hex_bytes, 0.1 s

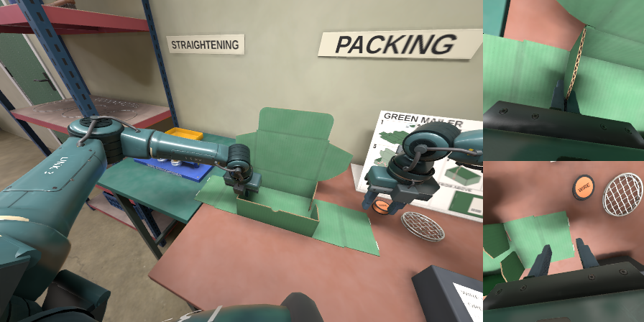R 370 353 280, 8 99 7, 94 -6 -33, 48. L 15 436 409, 11 94 31, 94 0 -34, 2. Base. Camera 453, 0 58 81, 100 0 0

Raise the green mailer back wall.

7C88D58947E67AC801900800800800800800800FFF800800800
